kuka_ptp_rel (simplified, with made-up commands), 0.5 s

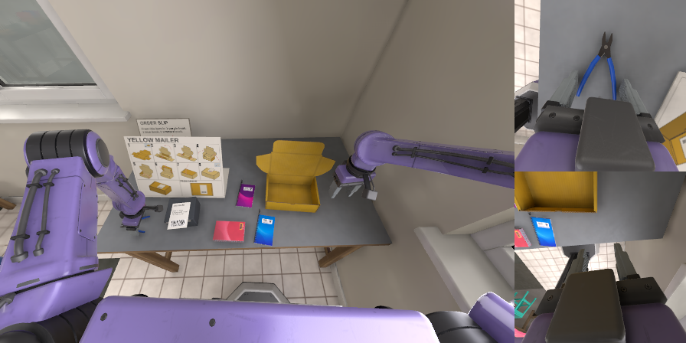R joints 141 54 32 119 -48 -78 58, 442 -268 253, 0 1 -100, 16 -99 0, 50. L joints 109 20 -20 94 -35 -12 111, 394 538 16, -4 34 -94, 99 11 -1, 78. Torso joints 824. Base. Camera 125 3 753, 62 2 -79, 4 -100 0

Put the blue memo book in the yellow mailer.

R: PTP_REL {A1 -8.95, A2 -17.36, A3 5.80, A4 2.02, A5 -3.48, A6 13.75, A7 17.51}
R: GRIP(75.0)
L: PTP_REL {A1 16.57, A2 3.13, A3 -2.88, A4 10.87, A5 -11.48, A6 -0.76, A7 -6.89}
L: GRIP(68.3)
